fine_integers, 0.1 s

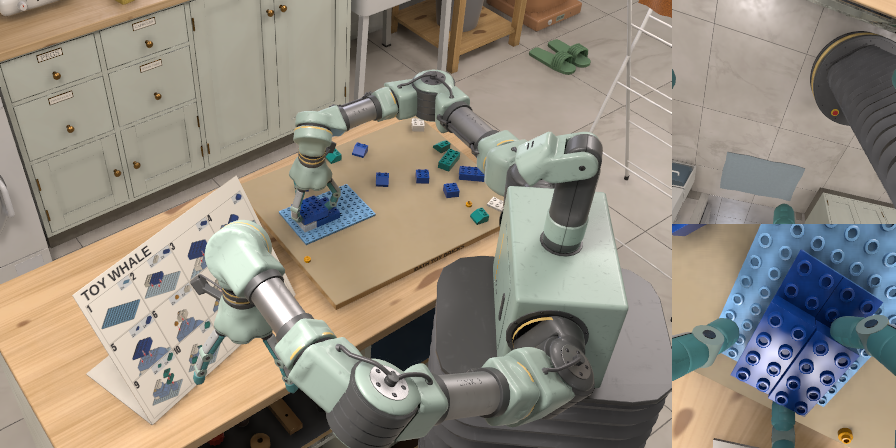R 500 -423 950, 7 -10 -99, -60 79 -12, 69, tips 0 -41 147, 37 21 146, -37 21 147. L 507 220 1199, 0 0 -100, 0 -100 0, 142, tips 0 82 147, 71 -41 147, -71 -41 147. Base. Camera 300 1015 2253, 7 -73 -68, -99 -10 1
49950,-42253,94998,-9918,29367,-1793,6882,0,-4147,14675,3734,2088,14649,-3749,2103,14657,50738,21957,119901,-31411,-1,29,14210,0,8201,14657,7109,-4106,14652,-7110,-4104,14652,0,0,0

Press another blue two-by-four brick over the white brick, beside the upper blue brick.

49932,-42045,94836,-9922,29367,-1800,5348,0,-4198,14659,2640,2004,14462,-2549,2003,14457,50771,21943,119886,-31409,-1,50,14210,0,8202,14656,7110,-4106,14652,-7110,-4104,14652,-5,-2,-3
